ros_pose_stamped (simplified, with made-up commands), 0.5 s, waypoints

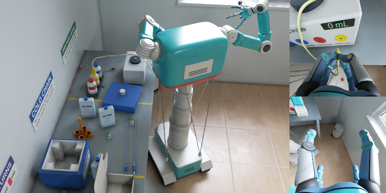R 178 -438 411, 67 33 -67, 18 -94 -29, 126, tips 0 -73 123, 72 0 123, 0 72 123, -72 0 123. L 317 95 69, 19 72 -67, 93 9 36, 3, tips 0 3 121, 6 0 123, 0 -14 122, -15 0 122. Base. Camera -1317 828 1485, 66 -27 -70, -37 -93 0
right_pose: {position: {x: 0.1785, y: -0.4377, z: 0.4114}, orientation: {x: -0.912, y: -0.031, z: -0.370, w: 0.171}}
right_gripper: {position: 0.1261}
right_thumb: {thumb_x: 0.0000, thumb_y: -0.0726, thumb_z: 0.1232}
right_index: {index_x: 0.0724, index_y: 0.0000, index_z: 0.1233}
right_middle: {middle_x: 0.0000, middle_y: 0.0724, middle_z: 0.1233}
right_ring: {ring_x: -0.0724, ring_y: 0.0000, ring_z: 0.1233}
left_pose: {position: {x: 0.3169, y: 0.0945, z: 0.0686}, orientation: {x: -0.560, y: -0.723, z: -0.373, w: 0.158}}
left_gripper: {position: 0.0030}
left_thumb: {thumb_x: 0.0000, thumb_y: 0.0028, thumb_z: 0.1210}
left_index: {index_x: 0.0064, index_y: 0.0000, index_z: 0.1225}
left_middle: {middle_x: 0.0000, middle_y: -0.0136, middle_z: 0.1215}
left_ring: {ring_x: -0.0151, ring_y: 0.0000, ring_z: 0.1220}
base: {forward: 0.0000, left: 0.0000, turn_left: 0.000}

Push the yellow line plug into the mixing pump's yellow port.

right_pose: {position: {x: 0.1787, y: -0.4376, z: 0.4114}, orientation: {x: -0.913, y: -0.031, z: -0.370, w: 0.171}}
right_ring: {ring_x: -0.0723, ring_y: 0.0000, ring_z: 0.1233}
left_pose: {position: {x: 0.3323, y: 0.1057, z: 0.0729}, orientation: {x: -0.575, y: -0.709, z: -0.382, w: 0.146}}
left_gripper: {position: 0.0000}
left_thumb: {thumb_x: 0.0000, thumb_y: -0.0093, thumb_z: 0.1129}
left_index: {index_x: -0.0149, index_y: 0.0000, index_z: 0.1074}
left_middle: {middle_x: 0.0010, middle_y: 0.0055, middle_z: 0.1104}
left_ring: {ring_x: 0.0044, ring_y: -0.0010, ring_z: 0.1109}
